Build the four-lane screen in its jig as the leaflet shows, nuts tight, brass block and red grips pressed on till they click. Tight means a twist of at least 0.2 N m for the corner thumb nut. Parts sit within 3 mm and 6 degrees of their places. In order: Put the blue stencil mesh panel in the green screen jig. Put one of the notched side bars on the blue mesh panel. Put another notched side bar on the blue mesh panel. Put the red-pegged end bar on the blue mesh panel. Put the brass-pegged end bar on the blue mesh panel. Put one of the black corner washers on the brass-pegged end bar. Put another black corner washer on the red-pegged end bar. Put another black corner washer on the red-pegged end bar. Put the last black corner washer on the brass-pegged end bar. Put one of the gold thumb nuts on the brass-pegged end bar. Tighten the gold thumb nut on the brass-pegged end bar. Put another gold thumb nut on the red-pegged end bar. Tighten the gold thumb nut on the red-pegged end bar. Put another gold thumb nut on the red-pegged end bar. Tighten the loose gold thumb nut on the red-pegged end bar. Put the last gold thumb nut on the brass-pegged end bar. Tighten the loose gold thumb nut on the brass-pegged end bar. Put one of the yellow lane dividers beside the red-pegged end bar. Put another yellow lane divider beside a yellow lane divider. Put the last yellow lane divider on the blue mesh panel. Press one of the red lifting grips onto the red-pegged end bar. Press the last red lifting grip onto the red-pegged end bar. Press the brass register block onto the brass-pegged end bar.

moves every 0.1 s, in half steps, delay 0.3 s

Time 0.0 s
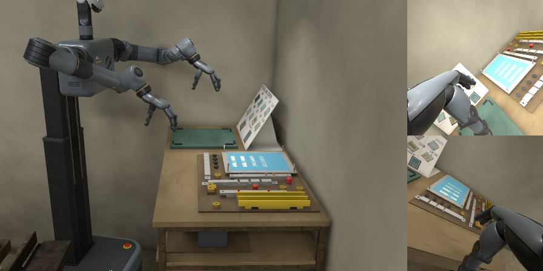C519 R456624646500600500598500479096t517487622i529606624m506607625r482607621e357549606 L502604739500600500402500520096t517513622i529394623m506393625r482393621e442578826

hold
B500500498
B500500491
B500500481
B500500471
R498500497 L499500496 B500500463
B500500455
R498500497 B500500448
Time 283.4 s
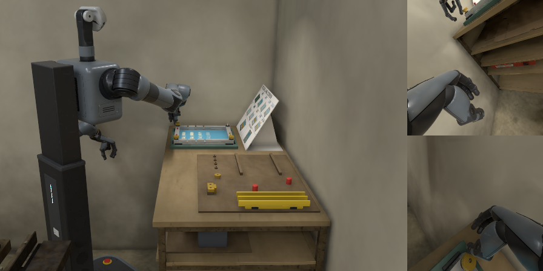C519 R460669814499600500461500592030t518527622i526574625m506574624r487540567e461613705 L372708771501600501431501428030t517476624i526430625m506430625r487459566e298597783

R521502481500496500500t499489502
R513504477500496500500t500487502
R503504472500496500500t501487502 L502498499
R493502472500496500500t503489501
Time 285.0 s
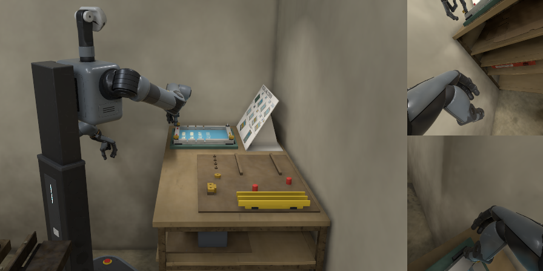C519 R458669808499600499451500587042t519516624i526574625m506574624r487540567e464614701 L372707771501600501430501428030t517476624i526430625m506430625r487459566e298597783

R523500507500496500500t495499500
R527502499500496500500t496496501 L503498500
R528502490500496500500t497493501
R525502483499496498500t498491501 L502500499
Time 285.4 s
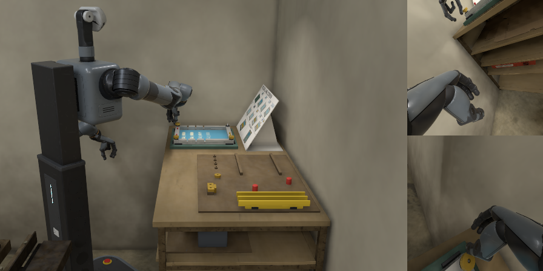C519 R459669813499600500448500585031t519527622i526574625m506574624r487540567e459610708 L372708771501600501431501428030t517476624i526430625m506430625r487459566e298597783

R521502478500496500500t499489501
R514504473500496500500t500486502
R505504471500496500500t502486502 L500498497
R492500473500496500500t504490501
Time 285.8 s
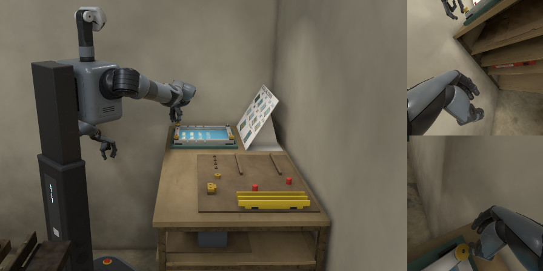C519 R463669812499600500445500583029t514529622i526574625m506574624r487540567e459608709 L372708771501600501431501428030t517476624i526430625m506430625r487459566e298597783

R485500481500496500500t504496500
R482500486500496500500t502503500
R479500493500496500500t501506500
R479502499498496501500 L498500501
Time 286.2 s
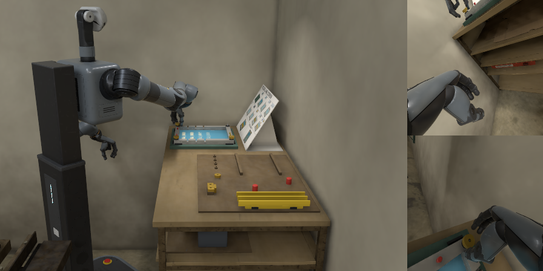C519 R464669806500600500442500582044t516514624i526574625m506574624r487540567e465613701 L372707771501600501430501428030t517476624i526430625m506430625r487459566e298597783

R478490502t500505500
R479474499500498500500t500507499
R503472495502490499500t500506499
R543484489500476500500
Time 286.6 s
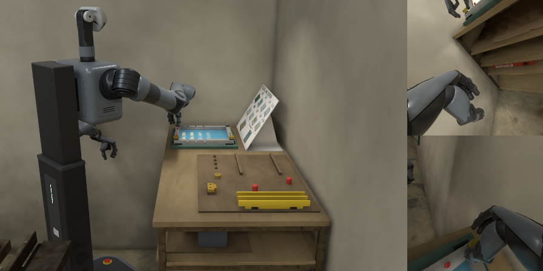C519 R460669805499600500440500580043t517515624i526574625m506574624r487540567e465614700 L372707771501600501430501428030t517476624i526430625m506430625r487459566e298597783

R553494489498476501500t499500500 L502500499
R528500493t500499500
R506500498500496500500
Rt500499500
